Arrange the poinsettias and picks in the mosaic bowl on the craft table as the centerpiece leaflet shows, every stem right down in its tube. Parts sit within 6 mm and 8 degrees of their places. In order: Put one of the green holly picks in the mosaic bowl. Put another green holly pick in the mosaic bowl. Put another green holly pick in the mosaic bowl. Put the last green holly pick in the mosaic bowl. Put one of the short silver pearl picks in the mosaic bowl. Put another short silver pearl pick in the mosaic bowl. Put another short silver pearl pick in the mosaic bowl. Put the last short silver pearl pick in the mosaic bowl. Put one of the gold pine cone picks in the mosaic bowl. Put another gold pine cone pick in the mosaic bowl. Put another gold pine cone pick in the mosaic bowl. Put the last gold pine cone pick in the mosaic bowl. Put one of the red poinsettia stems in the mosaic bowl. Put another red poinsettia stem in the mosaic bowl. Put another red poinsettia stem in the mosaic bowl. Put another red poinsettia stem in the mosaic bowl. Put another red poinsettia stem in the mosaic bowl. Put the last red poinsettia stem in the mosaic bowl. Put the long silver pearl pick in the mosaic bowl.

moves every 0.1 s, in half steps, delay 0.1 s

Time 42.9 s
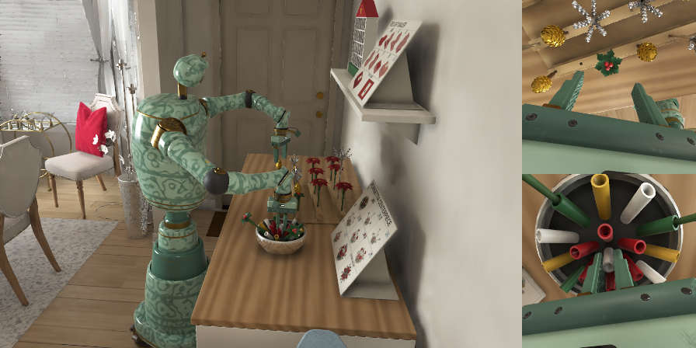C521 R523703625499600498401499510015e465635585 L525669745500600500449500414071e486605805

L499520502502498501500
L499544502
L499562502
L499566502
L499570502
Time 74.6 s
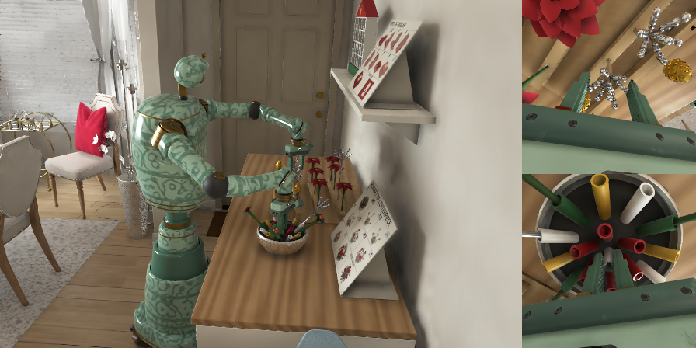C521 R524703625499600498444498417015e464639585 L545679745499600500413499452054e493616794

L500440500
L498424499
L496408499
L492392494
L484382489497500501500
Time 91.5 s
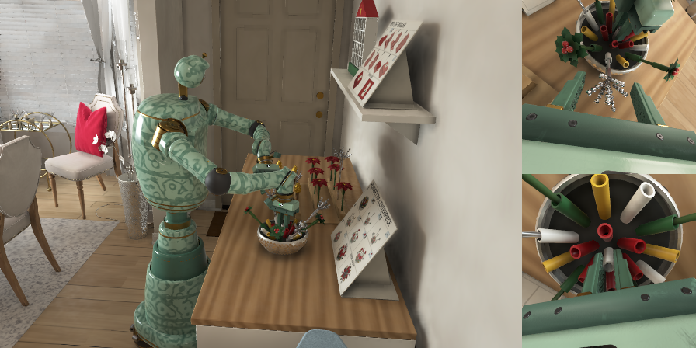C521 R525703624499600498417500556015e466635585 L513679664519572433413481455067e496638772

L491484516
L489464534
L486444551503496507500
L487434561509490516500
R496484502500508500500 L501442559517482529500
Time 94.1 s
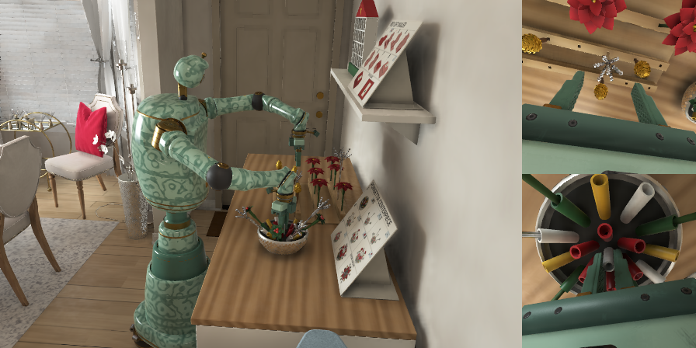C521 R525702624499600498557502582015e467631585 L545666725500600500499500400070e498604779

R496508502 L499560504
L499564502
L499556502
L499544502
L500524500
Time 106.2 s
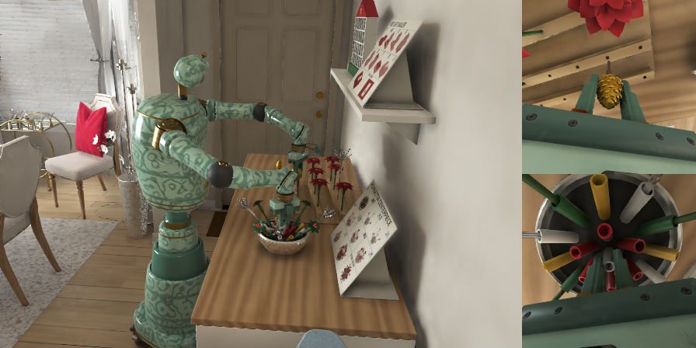C521 R525702624499600498590502543015e468629585 L542675703502600495447497415031e501612765

L421506421458516476500
L412514413451518476500
L410504409444518479500
L410488404442518479500
L423486403445516481500
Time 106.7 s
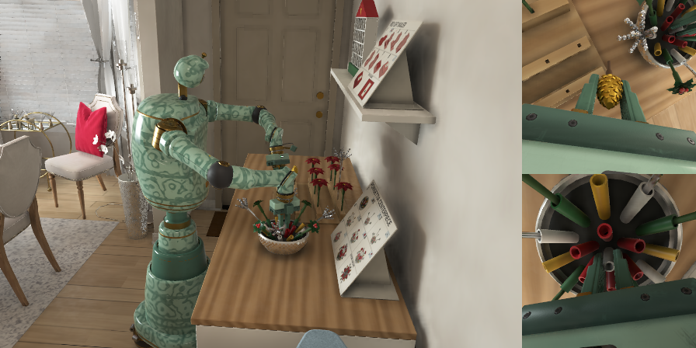C521 R525702624499600498590502543015e468629585 L520675681518586453433475430031e498623778

L441496409453512487500
L468514427470508494500
L491526453488502496500
L501520477
L500510493498500499500
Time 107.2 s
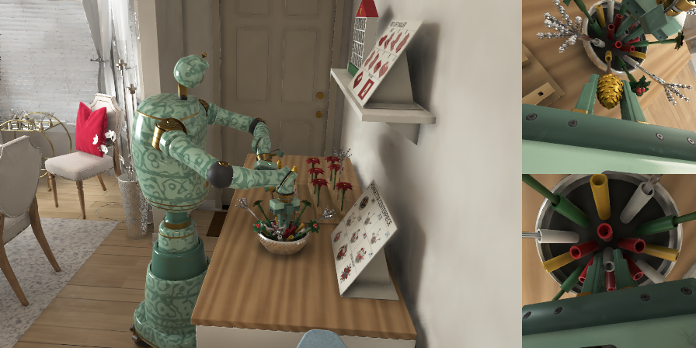C521 R525702624499600498590502543015e468629585 L513678665520572434428465440031e497635773

hold
hold
hold
L501502498
L505506496
L505508493
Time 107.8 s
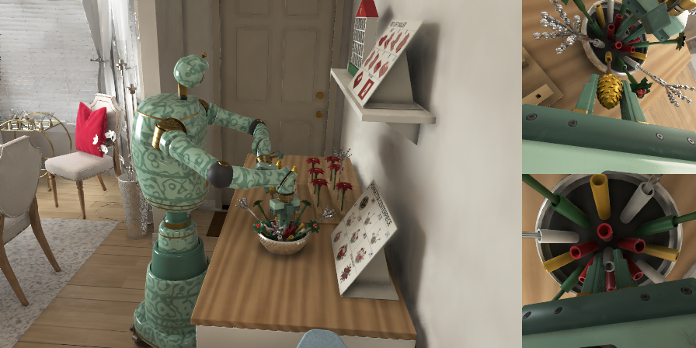C521 R525702624499600498590502543015e468629585 L513679664520572433428465440031e496636772

L503508492
L502506494
L500506493
L500508493
L500508493
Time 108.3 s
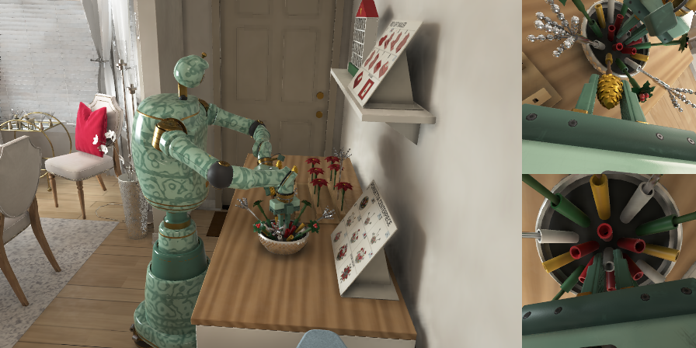C521 R525702624499600498590502543015e468629585 L514681662520572434428465440031e496638770

L502508494
L502508494
L503508492
L501506491
L500506493
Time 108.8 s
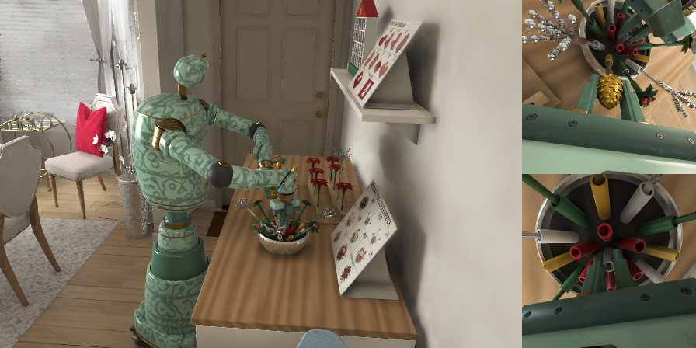C521 R525702624499600498590502543015e468629585 L515684660520572433428465441031e496639768

L502508494
L502508494
L502508494
L500508493
L500508493
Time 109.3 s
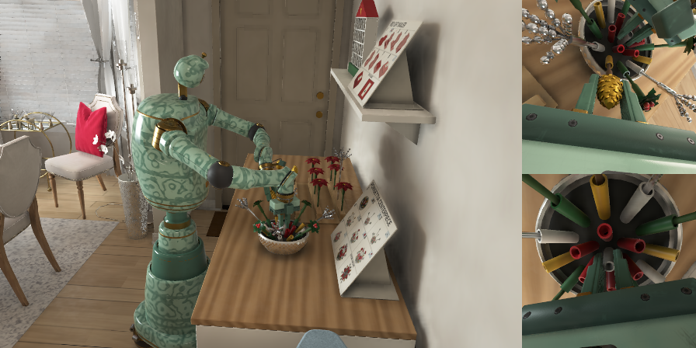C521 R525702624499600498590502543015e468629585 L515686658520572433428465440031e496640766

L503506492
L503506492
L500508493
L500508493
L502506494
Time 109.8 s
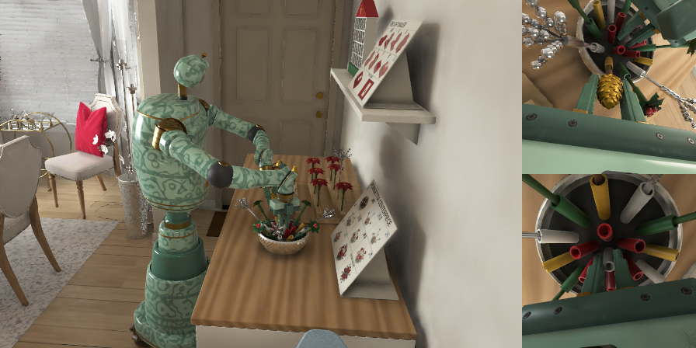C521 R525702624499600498590502543015e468629585 L516688656520572433428465440031e496642764

R500488500500498500500 L499500502
L499500502
hold
hold
hold
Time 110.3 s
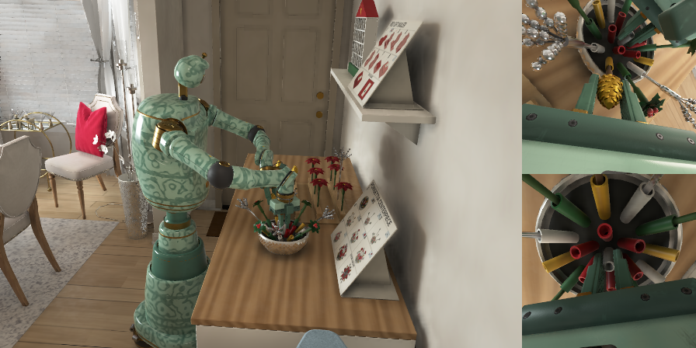C521 R525702624499600498590502543015e468629585 L516688656520572433428465440031e496642764

hold
L497498501500500500514
hold
hold
L499498502
hold
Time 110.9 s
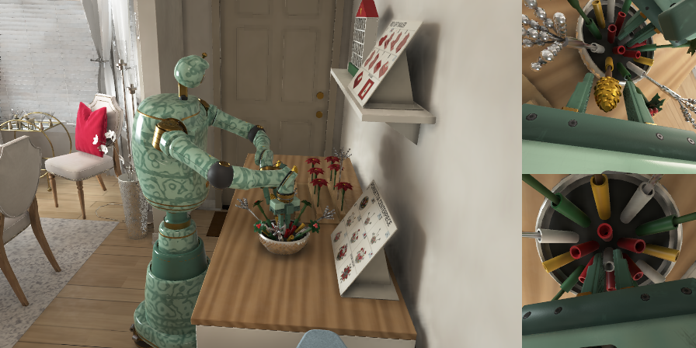C521 R525702624499600498590502544015e468629585 L516688656520572433428465440045e496641764

hold
R497488501 L496498502
L491482516
L486462534
L481444555503500499500
L478436570506502499500
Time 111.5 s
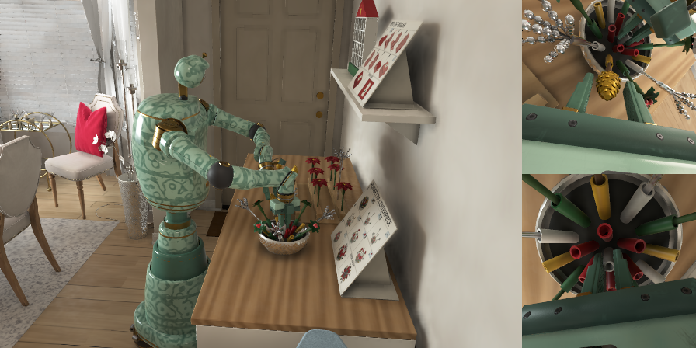C521 R525702624499600498590502543015e468629585 L514681663520572434428465440045e496638771

R497482501500492500500 L478434589513504499500
R497476501500480500500 L478438606523506499500
R498476503500462500500 L482446621530508502500
R498480503498446499500 L488452630538508504503
R498486503498436499500 L504466636544506511500
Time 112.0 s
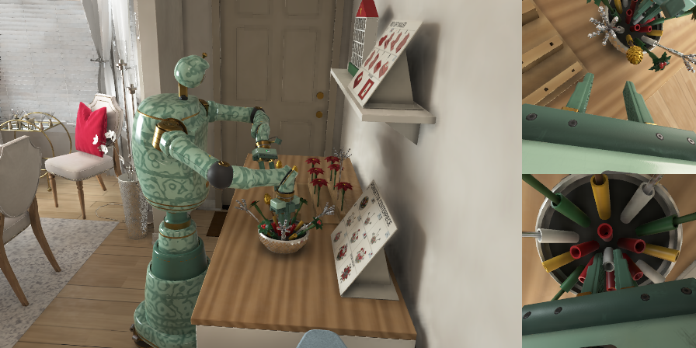C521 R525701624499600498575502566015e468629585 L510667691517585450424479438048e494618790

R499486502500430500500 L521484636550504515500
R498486499500426500500 L540504629555498519500
R498486499500424500500 L553522617556494521500
R497486501500424500500 L554528591546492517500
R499486502500424500500 L543524561535494512500
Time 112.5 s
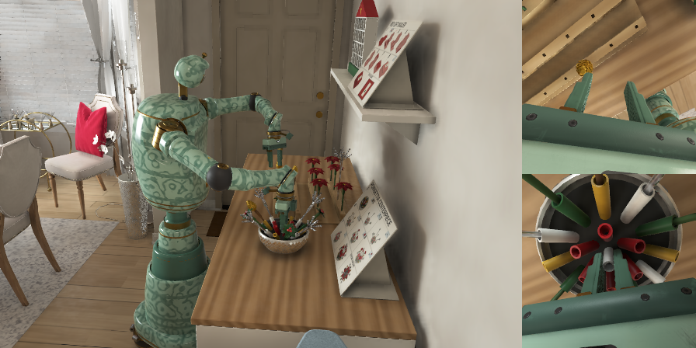C521 R525701624499600498515502599015e467632585 L521668721503600491427496431048e493606793

R499486502498428499500 L523516533522496508500
R497486501498436499500 L508504513
R496490502500450500500
R497494501500466500500
R497502501500482500500
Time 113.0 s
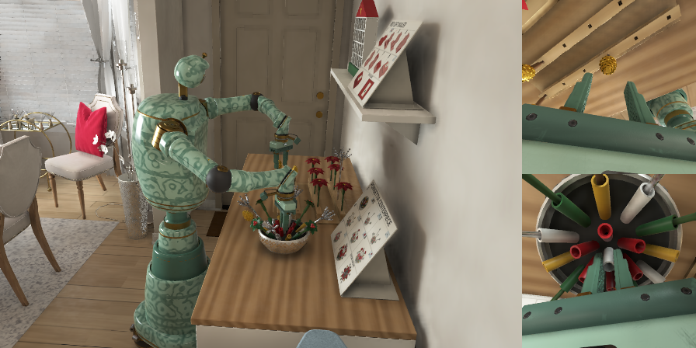C521 R525702624499600498462501592015e466634585 L525671725500600500429500430048e495605790

R497506501
R496504502
hold
hold
L501520503
